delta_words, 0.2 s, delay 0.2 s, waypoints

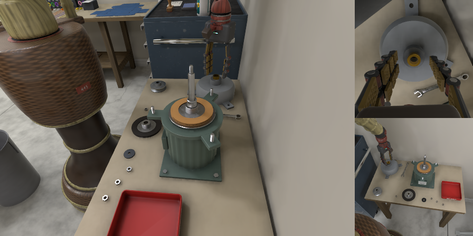R 131 363 682, 0 100 0, 79 0 -61, 58. Camera 1191, -4 66 75, 100 6 0

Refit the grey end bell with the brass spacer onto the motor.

R down 28 away 1 tipaway 0
